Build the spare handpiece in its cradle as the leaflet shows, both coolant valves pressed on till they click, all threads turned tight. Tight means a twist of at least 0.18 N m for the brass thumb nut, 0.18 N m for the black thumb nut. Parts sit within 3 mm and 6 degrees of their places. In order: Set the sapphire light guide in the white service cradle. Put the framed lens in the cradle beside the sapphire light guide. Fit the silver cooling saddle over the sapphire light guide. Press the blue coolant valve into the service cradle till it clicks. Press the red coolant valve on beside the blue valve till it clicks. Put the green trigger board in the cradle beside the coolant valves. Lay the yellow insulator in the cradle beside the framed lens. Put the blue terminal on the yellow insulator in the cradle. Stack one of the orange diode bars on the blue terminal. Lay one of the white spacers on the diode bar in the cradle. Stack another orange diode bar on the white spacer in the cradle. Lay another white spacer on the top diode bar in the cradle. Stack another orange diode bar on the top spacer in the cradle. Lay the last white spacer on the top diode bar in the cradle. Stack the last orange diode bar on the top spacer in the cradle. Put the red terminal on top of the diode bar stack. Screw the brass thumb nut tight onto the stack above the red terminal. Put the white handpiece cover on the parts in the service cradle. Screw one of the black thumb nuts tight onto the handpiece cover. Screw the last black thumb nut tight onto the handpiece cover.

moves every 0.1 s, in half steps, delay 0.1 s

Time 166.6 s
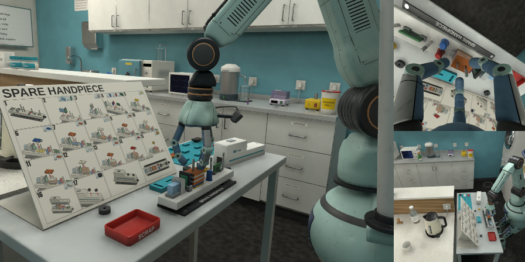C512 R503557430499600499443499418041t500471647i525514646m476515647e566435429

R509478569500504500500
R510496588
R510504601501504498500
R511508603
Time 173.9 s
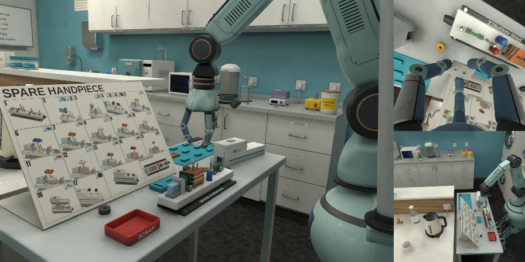C512 R507555458501600503435503424032t500476646i521513646m479512646e568435436

R489490401498498499500
R489492409498498499500
R489496422
R493502446
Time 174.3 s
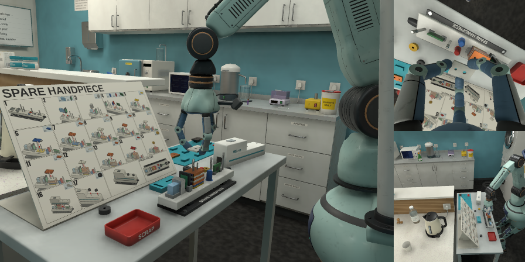C512 R505553439501600503437503423032t500476646i521513646m479512646e570433430

R495506467
R498506487t500502499m505499499
Rt500501499i495498498
hold
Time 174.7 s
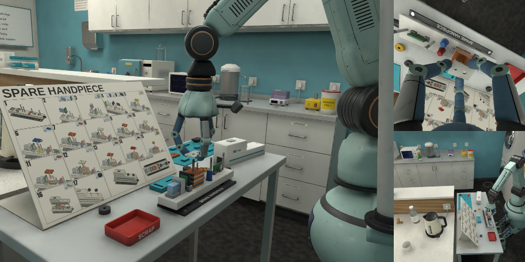C512 R503553428501600503437503422032t500476646i521513646m479512646e568434428

R500500500500498500500
hold
R499504502498500501500t500502500
R501508502495502503500
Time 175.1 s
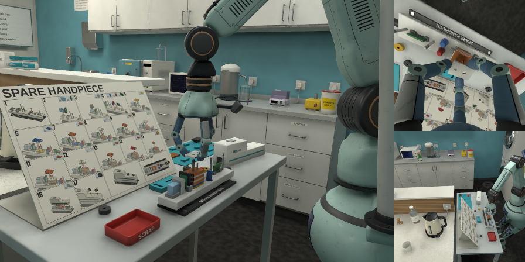C512 R503553428501600503438503422033t500476646i521512646m479512646e568434428

R501508502i494499498
R502506501498500501500
R500506500
R499504502
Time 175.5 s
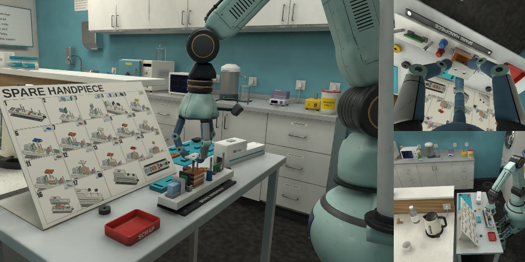C512 R503555428500600500437500422033t500476647i521513646m479513646e568434429

R499504502
R500504500
R500506500i495498498
R500510500
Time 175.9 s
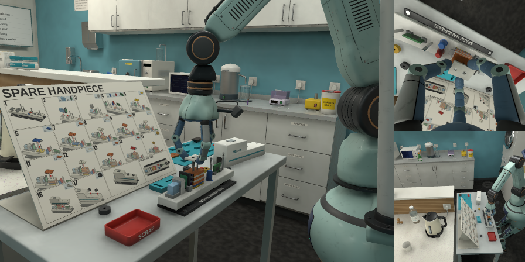C512 R503556429499600500437499422033t500476647i521513646m479513646e567434429

R500510500
R500510500
R500510500
R500508500
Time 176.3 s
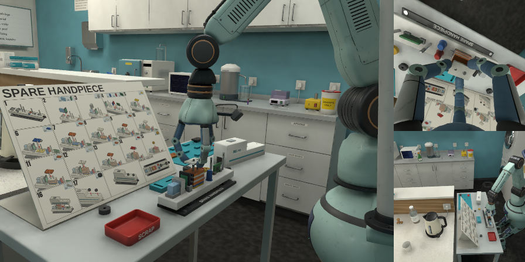C512 R503558429499600500437499422033t500476647i521513646m479513646e566435429

R500506500
R500506500
R500508500
R500510500
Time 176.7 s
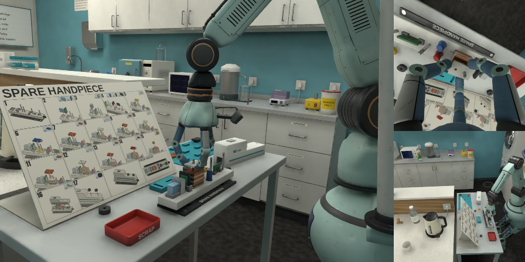C512 R503559429500600500437500422033t500476647i521513646m479513646e565435429

R500512500
R500498500m506498498
hold
R500494500
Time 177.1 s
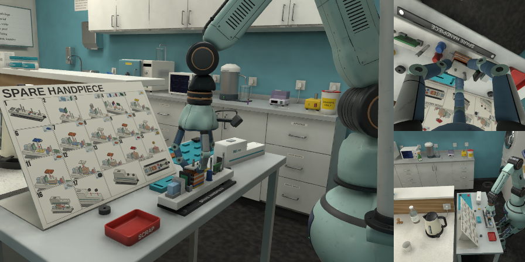C512 R503561429500600500437500422033t500476647i521512646m479513646e564436429

Ri494499499
hold
hold
R500502500504500501500
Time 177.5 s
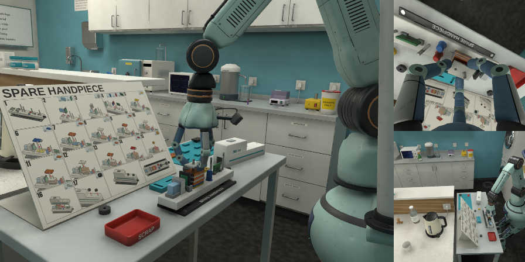C512 R503560429500600500437500422033t500476647i521513646m479512646e565435429

R500506500510498503500
R501508498512498503500
R501510498
R500510500i493498498
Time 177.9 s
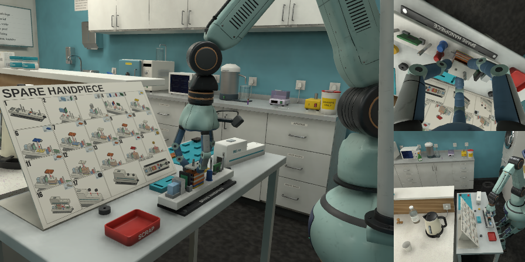C512 R504561429498600505438503422032t500476647i521513647m479512646e564435428

R499510502i494499498m505499498
R500506500i495499498
hold
hold
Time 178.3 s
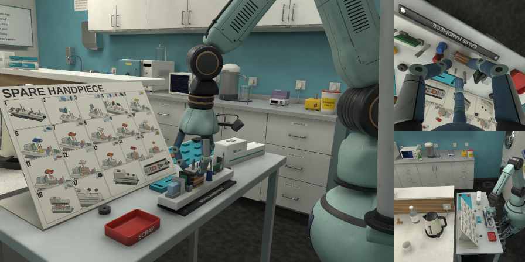C512 R504563429498600506438503422032t500476647i521513646m479513646e563436428

hold
Rt500501500i497499499m503499499
Rt500499500i500500501m500500501
Rt500498500i502501500m498501500
Rt500497500i502502500m498501500
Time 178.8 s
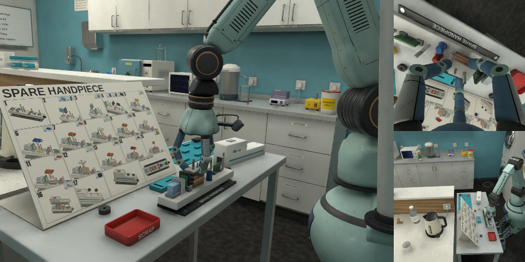C512 R504563429498600506438503422033t500476647i522512646m479513646e563436428

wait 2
Rt500499500
Rt500499500
Rm499500500
hold
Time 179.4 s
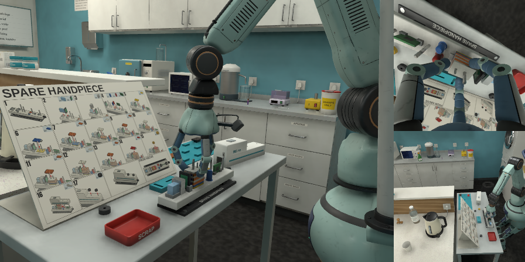C512 R504563429498600506438503422038t500473647i524514646m477514646e563436428

hold
R500494500
R500486500
R500474500
R500468500
R500472500
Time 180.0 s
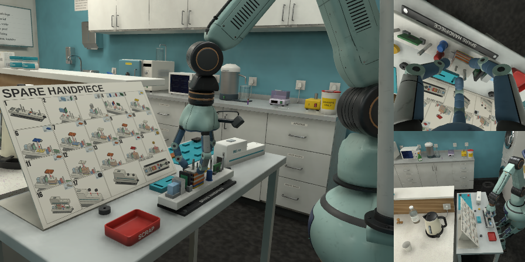C512 R503560429498600506438503422039t500472647i524514646m476514646e565435428

R500482500
R500492500
hold
hold
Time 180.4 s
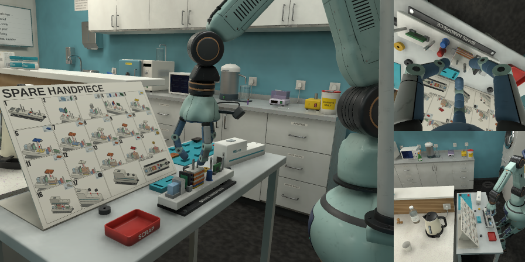C512 R504556429498600506438503422039t500472647i524514646m476514646e568434428

R500500500t500499500i501500500
Rt500492503i507503503m493504503
Rt500475505i522512505m478513505
Rt500461503i537521503m463522503
Rt500456498i540523498m460523498
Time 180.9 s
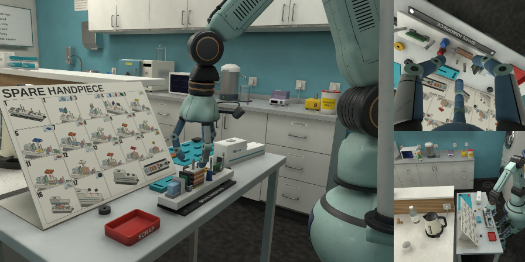C512 R503555429498600506438503422067t500458651i536520651m464521651e568434428

Ri529517495m471517495
Rt500482495
hold
Rm498501499
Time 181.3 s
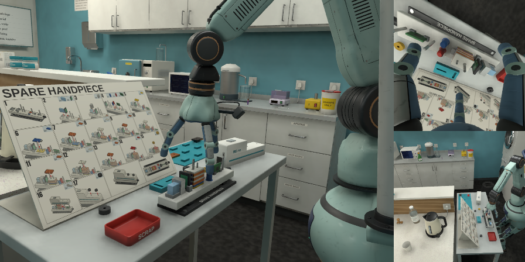C512 R503555429498600506438503422142t500421648i569540648m431540648e568434428

Rt500499500
R499500502t500506501i495497500m505497500
R498498508500506500500t500514500i490494500m510494500
R496496515500516500500t500512500i490494500m510494500
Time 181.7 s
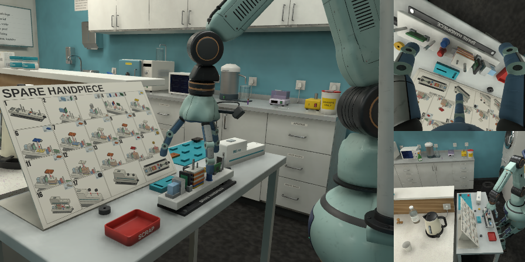C512 R503555429498600506437503422142t500421647i568539647m432539647e568434428

R494492529498534501500t500509499i491495499m509495499
R489488545497548503500t500506499i491495499m509495499
R486486554499560504500t500505500i491495500m509495500
R485484560499566502500t500505500i490494500m510494500
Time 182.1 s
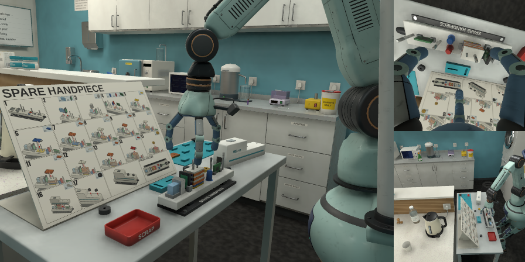C512 R502553436498600505418501443114t500434646i555532646m444532646e568434430

R484484562498568501500t500506500i489494500m511494500
R485484560497568503500t500508500i490494500m510494500
R486484561499566504500t500508500i490494500m510494500
R486484563499568502500t500508500i490494496m510494496
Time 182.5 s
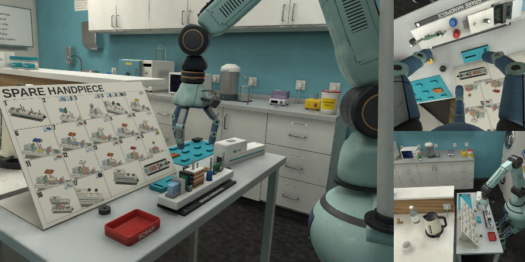C512 R498550450499600504400499492091t500442647i544525647m456525647e567435433

R484484562499568502500t500508500i490494492m510494492
R484484562499568502500t500509500i489494488m511494488
R485484560499566502500t500510498i490494489m511494489
R485484560499568504500t500512493i495497494m505497494
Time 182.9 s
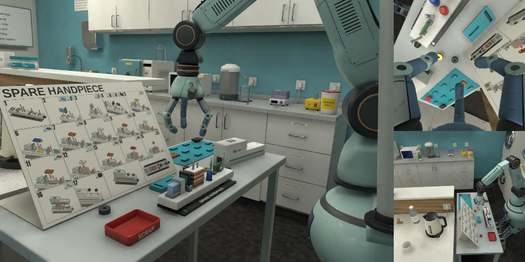C512 R495546463499600503409498542063t500452647i531518637m469518637e565436437

R485484560499568504500t500512490i497498497m503498497
R484482562499568502500t500513488i497498499m503498499
R484484562498568501500t500510494i500500499
R486484563498568501500t500502501i497498498m506497498
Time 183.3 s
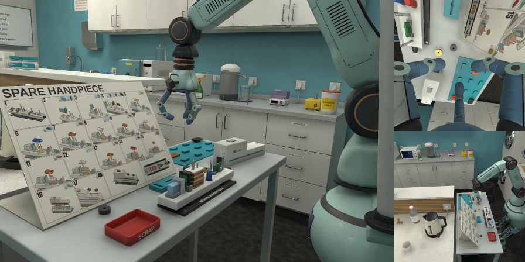C512 R491543476499600502442498581045t500467635i526515633m474515633e561439441

R486486561500566500500t500497502i499499500m501500500
R485484560500566500500t500500497
R485484560499568502500t500503496
R484484562499570502500t500504497
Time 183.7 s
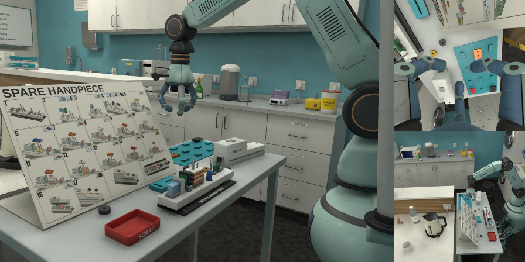C512 R488539490500600501489499599042t500468634i525514632m477514632e557442447

R485488560500568500500t500500499i498499499m501499499
R486494561500566500500t500502500i499500500m499500500
R489514553500558500500
R490538543500548500500
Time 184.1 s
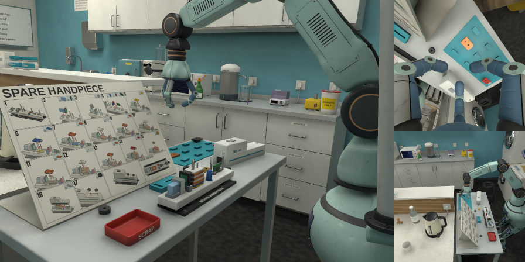C512 R485537503500600500539500592040t500471633i524513632m476514632e553448454

R491568531500534500500
R493590517502520501500
R498604508
R499606502499502502500
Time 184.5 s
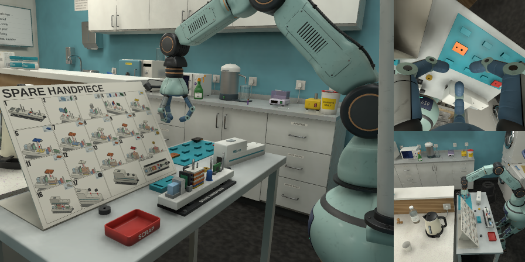C512 R484551509501600500558499582039t500472633i524514633m476514632e547455460

R500600500499500502500
R500586500
R500562500
R501538498
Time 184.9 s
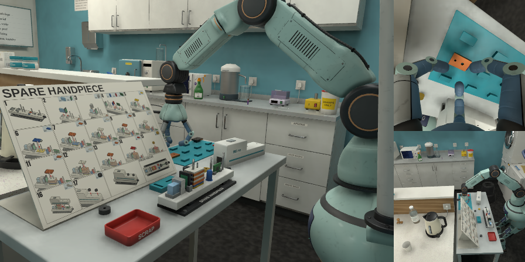C512 R484572509500600500559500581039t500472633i524514633m476514633e541463464

R501518498
hold
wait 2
R500500500
R500504500
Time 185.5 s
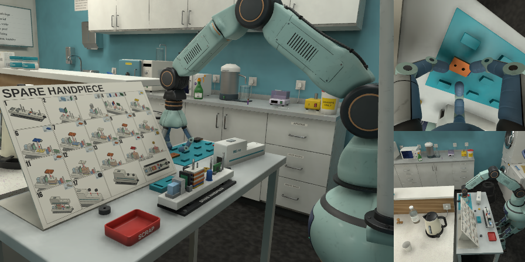C512 R484577509500600500559500581039t500472633i524514633m476514633e540465465

R498508499
R499510498
R499510498498500499500
R501510498
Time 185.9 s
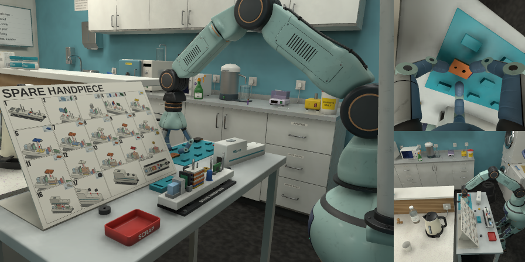C512 R483579508500600500559500581039t500472633i524514633m476514633e540465465

R500510500
R500510500
R500510500
R500510500
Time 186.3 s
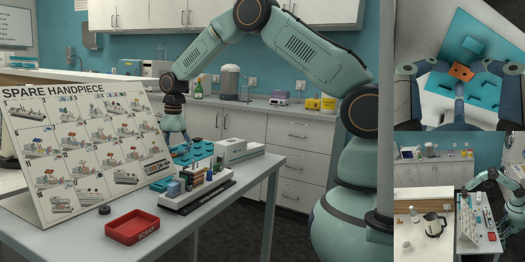C512 R483581508500600499559500581039t500472633i524514633m476514633e539467466

R500508500
R500506500
R500504500
R500506500i501500500
R500500500
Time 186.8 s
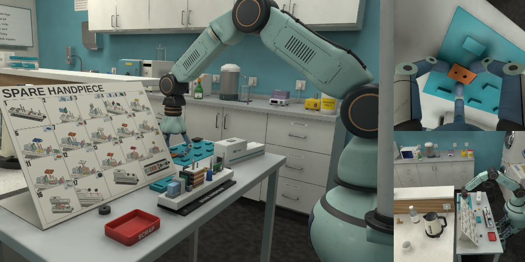C512 R483582508500600499559500581040t500472633i524514632m475514632e538468466

hold
Rt500499500
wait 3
Rt500505500i496498500m504498500
R500502500
Rt500505500m504498500
R500504500t500503500m502499500
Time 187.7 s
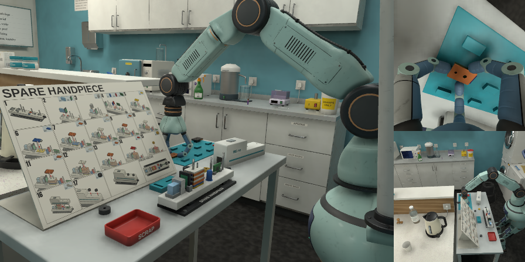C512 R483582508500600499559500581034t500476633i522512632m478513632e538468466

Rt500499500
Rt500500499i496498498m504498498
Rt500501499i495497498m505497498
Rt500502499
hold
Ri495498498
hold
R500498500
R500490500m505498498
R500484500
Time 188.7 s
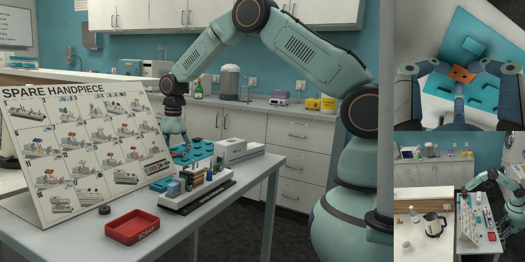C512 R483582508500600499559500581032t500476632i521511632m478512632e538468466

R500482500t500502499
R500480500
R500474500
R500460500
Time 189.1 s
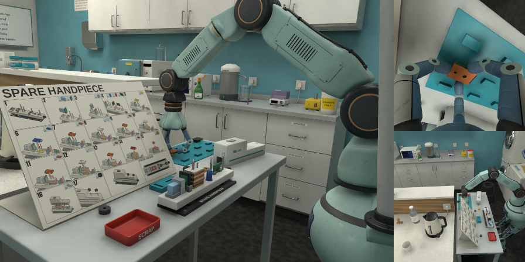C512 R483578508500600499559500581032t500476632i521511632m478512632e539466466

R500438500
R500418500
R500402500501500498500
R501396498501498498500
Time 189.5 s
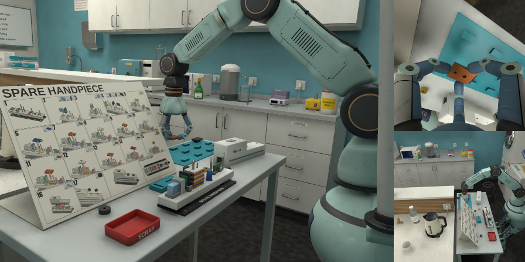C512 R483563508500600499559500581032t500476632i521511632m478512632e543460463

R502396494500494500500
R504406487500486500500m506499497
R505424476498474499500
R508448465498460499500
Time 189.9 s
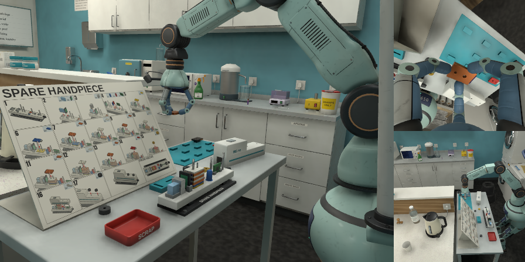C512 R484542506500600500552500586032t500476632i521511632m479512632e549452458

R512476453500448500500i494499498
R513498448501440498500
R514510444499434498500
R514514444498434499500
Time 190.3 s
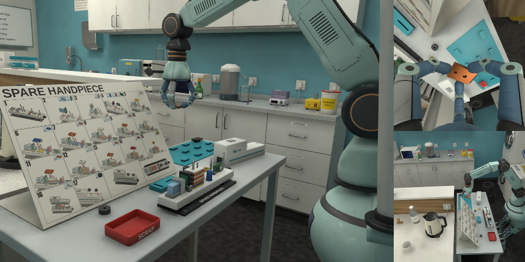C512 R486538496501600500514500599032t500476632i522511633m479512632e554446452

R515516442500434500500
R515514442500434500500
R515514442498434499500
R514516444498436499500
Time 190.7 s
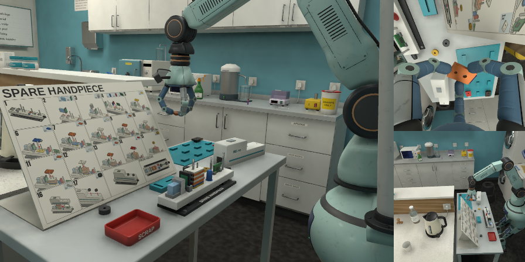C512 R490541483501600500464500593032t500476632i522511633m479512632e558442446

R514514444498436499500i494499497
R515514442500434500500
R514514444500434500500t500501500
R514516444498434499500
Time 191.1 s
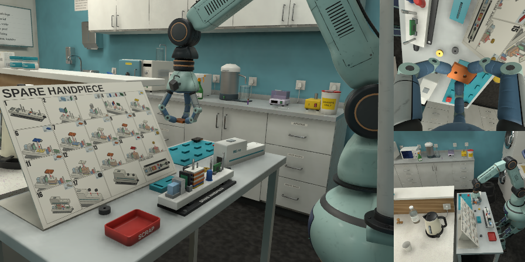C512 R493545471501600500424500565032t500476632i522511633m479512632e561439441

R514514444498434499500
R515514442500434500500
R515514442500434500500
R515516442498434499500
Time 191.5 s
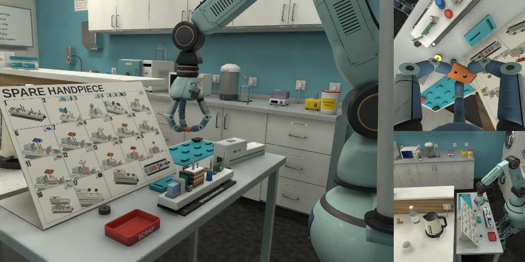C512 R496548458500600501402500520032t500476632i522511633m479512632e564437437

R515516442498434499500
R514514444498436499500
R514514444500436500500i493499497
R514514444500434500500
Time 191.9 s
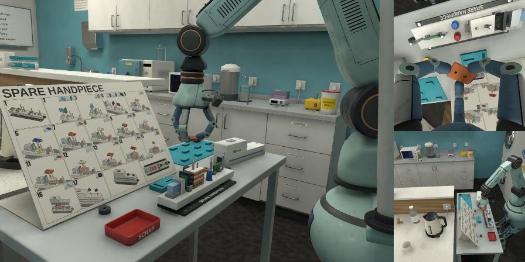C512 R499551446501600500404501471032t500476632i522511633m479512632e566435434

R515514442498434499500
R514514444498438499500
R512514451500444500500
R511510464500456500500
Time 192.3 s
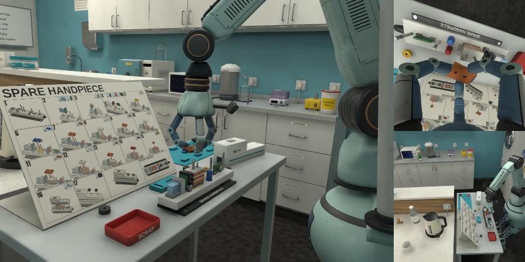C512 R502554435500600500425500434032t500476632i521512633m479512632e567434430

R507506475500470500500
R504502487498484499500
hold
R500500500
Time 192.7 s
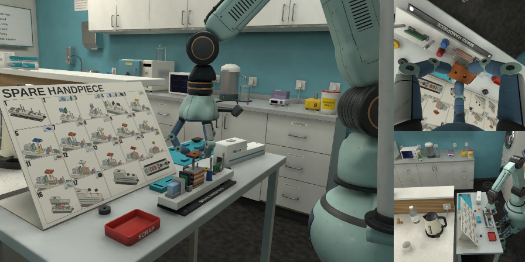C512 R504556429500600500444500417032t500476632i521512633m479512632e567434429

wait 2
R500502500
R498504499499502502500
R498506499
R498506499
